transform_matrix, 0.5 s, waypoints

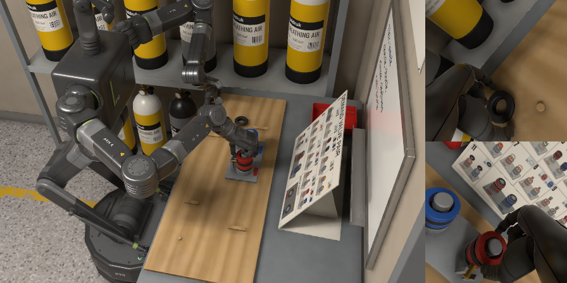R 546 -95 924, 0 0 -100, 98 20 0, 33, tips 14 12 124, 16 77 125, 6 44 63, -10 43 57, -22 41 51. L 349 258 849, 0 0 -100, -31 -95 0, 46, tips 15 -5 124, 15 -88 125, 7 -44 74, -10 -40 66, -21 -39 60. Base. Camera 734 -1142 2049, -20 68 -70, 97 23 -5
right matrix: -0.199 0.980 -0.003 0.546 0.980 0.199 0.001 -0.095 0.002 -0.003 -1.000 0.924; gripper: 0.033; thumb: 0.014 0.012 0.124; index: 0.016 0.077 0.125; middle: 0.006 0.044 0.063; ring: -0.010 0.043 0.057; little: -0.022 0.041 0.051
left matrix: 0.952 -0.307 0.003 0.349 -0.307 -0.952 -0.002 0.258 0.004 0.001 -1.000 0.849; gripper: 0.046; thumb: 0.015 -0.005 0.124; index: 0.015 -0.088 0.125; middle: 0.007 -0.044 0.074; ring: -0.010 -0.040 0.066; little: -0.021 -0.039 0.060
base: 0.000 0.000 0.000

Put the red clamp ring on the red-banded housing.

right matrix: 0.688 0.725 -0.004 0.546 0.725 -0.688 -0.002 -0.097 -0.004 -0.002 -1.000 0.923; gripper: 0.018; thumb: 0.015 0.021 0.123; index: 0.016 0.068 0.124; ring: -0.010 0.043 0.056
left matrix: 0.952 -0.307 0.004 0.349 -0.307 -0.952 -0.002 0.258 0.004 0.001 -1.000 0.849; gripper: 0.045; thumb: 0.015 -0.006 0.124; ring: -0.010 -0.040 0.065
